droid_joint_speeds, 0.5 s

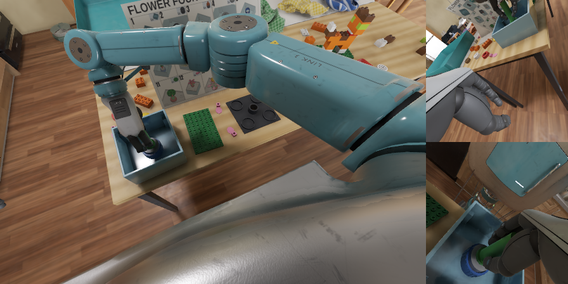R joints 91 -8 -91 54 116 -99 -111, 422 54 84, 0 0 -100, -100 9 0, 19, tips 15 29 124, 24 63 125, 6 63 125. L joints 44 102 -58 112 125 -39 -59, 381 419 82, 0 0 -100, -64 77 0, 10, tips 15 -29 124, 15 -64 126, 7 -43 74. Torso joints 256. Base. Camera 147 -26 490, 42 -19 -89, -41 -91 0

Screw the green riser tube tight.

[-0.03, 0.50, 0.04, 0.70, -0.01, 0.79, 1.19, 0.97, 0.002, 0.010, -0.003, -0.002, -0.005, -0.001, 0.001, -0.004, -0.001, 0.00, 0.00, 0.00, 0.00, 0.01, 0.00, 0.00, 0.89, 0.000, 0.000, 0.000, 0.000, 0.000, 0.000, 0.000, 0.000, 0.000, -0.001, 0.000, 0.000, 0.000]
